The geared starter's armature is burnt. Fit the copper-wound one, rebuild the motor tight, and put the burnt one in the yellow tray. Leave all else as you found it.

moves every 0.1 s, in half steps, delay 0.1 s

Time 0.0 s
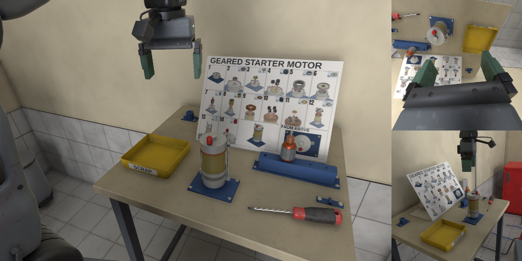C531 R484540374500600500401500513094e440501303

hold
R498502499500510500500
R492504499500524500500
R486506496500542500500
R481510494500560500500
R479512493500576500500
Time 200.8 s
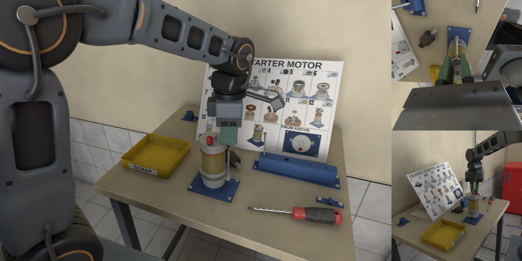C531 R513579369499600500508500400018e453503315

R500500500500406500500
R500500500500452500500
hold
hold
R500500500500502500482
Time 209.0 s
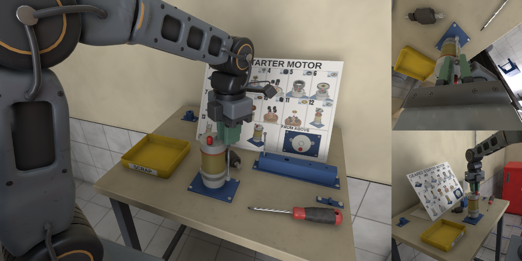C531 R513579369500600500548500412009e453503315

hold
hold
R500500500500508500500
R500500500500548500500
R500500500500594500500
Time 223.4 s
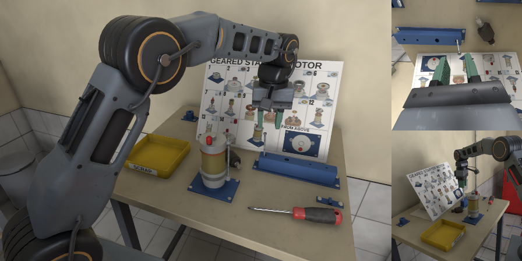C531 R542582389500600500403500522033e479519335

R493516497506500492500
R491518496507500490500
R493518495504500491500
R494520498502500494500
R496520498502500496500
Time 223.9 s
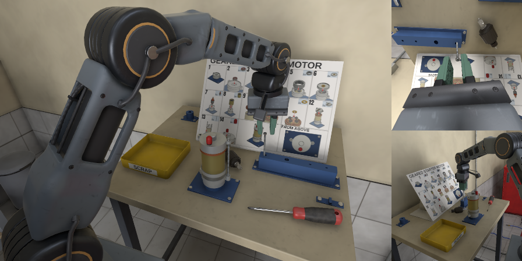C531 R541587388507600504403506522020e475515333

R498512499
hold
hold
R500500500500500500480
hold
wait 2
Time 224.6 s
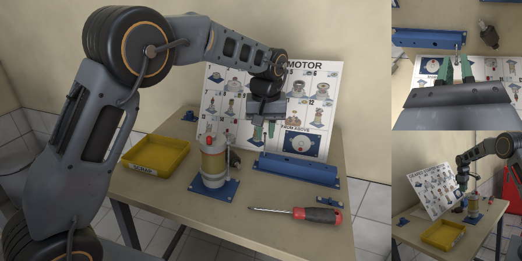C531 R540589388508600504403507523011e475515332

hold
hold
R500496500
R500482500
R500462500
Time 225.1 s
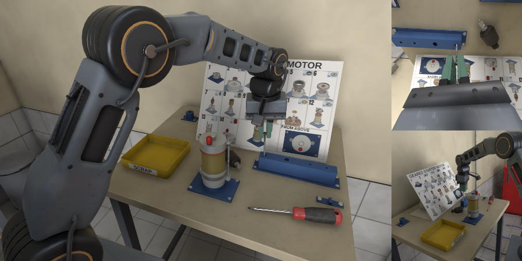C531 R540587388508600504403507523008e475515332

R500440500
R498424499
R488418497
R474418494499500502500
R457424488498500504500
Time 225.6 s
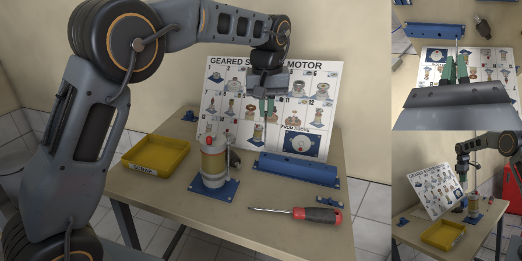C531 R538568387508600504403506522008e471512329

R443434487498500504500
R432446482498500504500
R426452480498500506500
R422454480498500506500
R422454480496500505500
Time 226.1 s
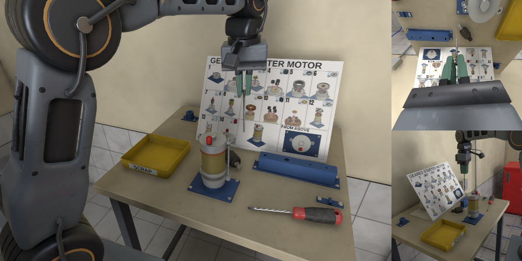C531 R520553383504600503403503522008e458505321

R422454480496500505500
R423456481498500506500
R429460483498500506500
R437466484
R455488489498500504500
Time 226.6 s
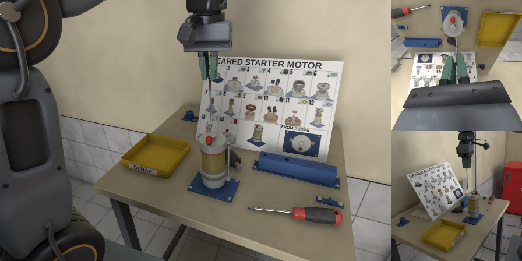C531 R500541378501600500402501522008e447502311

R474508494
R490512498
hold
hold
hold
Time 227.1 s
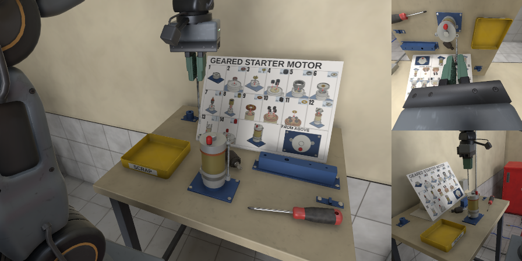C531 R497543377499600500402499522008e445501310

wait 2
R500516500
R499532502
R499536502
R499530502
R500524500
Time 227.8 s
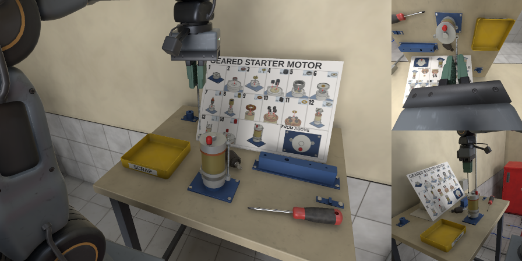C531 R496549377499600500403499522008e445501309

R500518500
hold
hold
hold
R500520500
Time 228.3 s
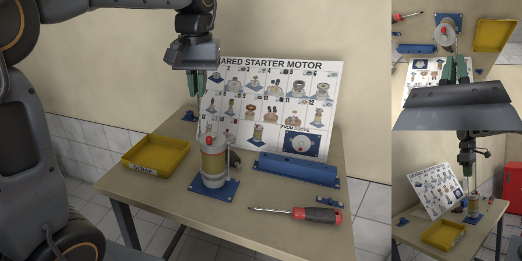C531 R496552377499600500403499522008e445501309

R500544500
R500560500
R500564500
R500566500
R500564500
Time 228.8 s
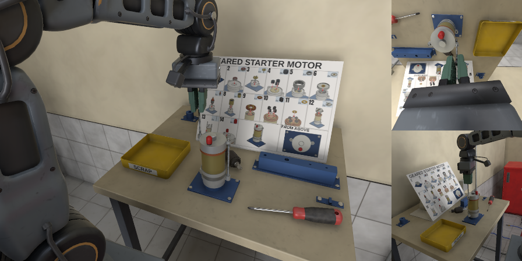C531 R496565377499600500403499522008e446501310

R501554498
R499538497
R500520500
hold
R500500500
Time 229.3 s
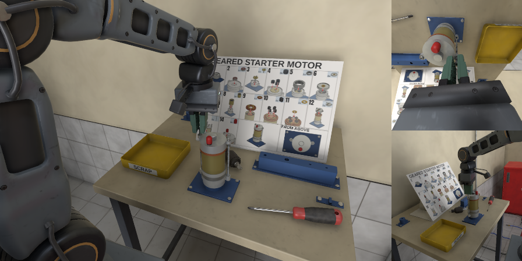C531 R496576377499600500403499522008e447502312

hold
hold
hold
R500504500
R500508500
R500510500
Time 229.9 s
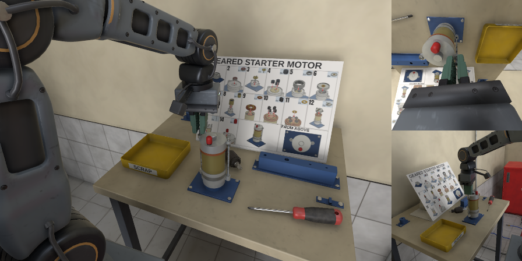C531 R496576376499600500403499522008e447502312

R500510500
R500510500
R500510500
hold
hold
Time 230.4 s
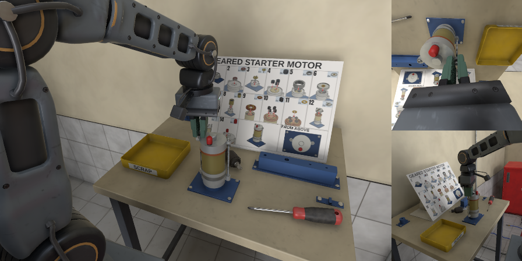C531 R496579376500600500403500522008e448502313

R500502500502546501500
R500502500500592500500
R500502500500612500500
R499502502500614500500
R499502502500614500500
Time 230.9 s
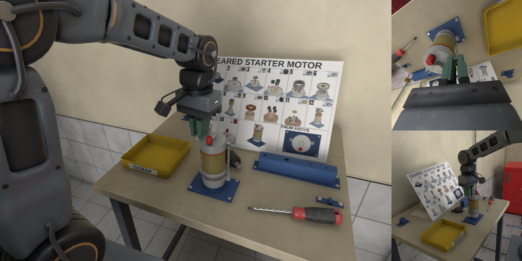C531 R496579376500600500435500576008e448502312

R499502502500614500500
R499502502500614500500
R499502502500614500500
R499502502500614500500
R499502502500614500500
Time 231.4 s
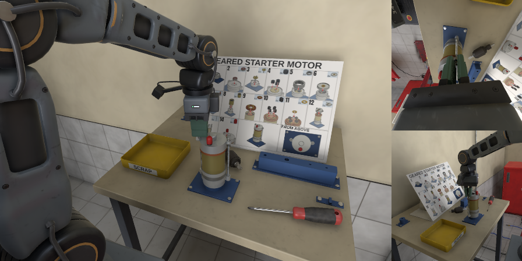C531 R496579376500600500533500594008e448502313

R499502502500612500500
R499502502500614500500
R499502502500614500500
R501502503500614500500
R501502503500614500500
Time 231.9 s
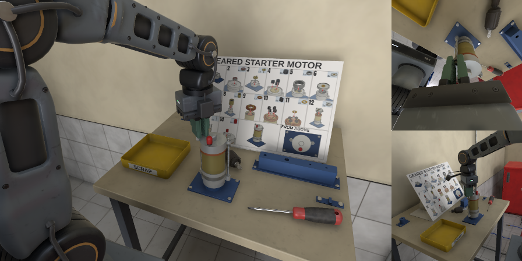C531 R496579377500600500598500519008e448502313

R501500503500606500500
R501498503500568500500
R499494502500526500500
hold
hold
